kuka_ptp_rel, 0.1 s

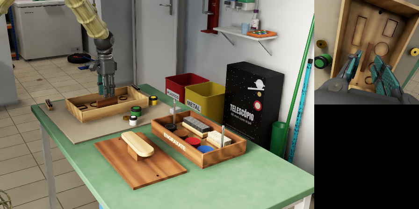R joints 138 9 28 105 -37 -45 34, 711 -57 85, -1 -1 -100, -17 99 -1, 36. Torso joints 527. Camera 291 -1533 633, 38 85 -37, 91 -41 0

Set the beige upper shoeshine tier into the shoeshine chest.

PTP_REL {A1 -0.75, A2 -0.47, A3 -0.48, A4 -0.05, A5 -0.01, A6 0.95, A7 0.50}
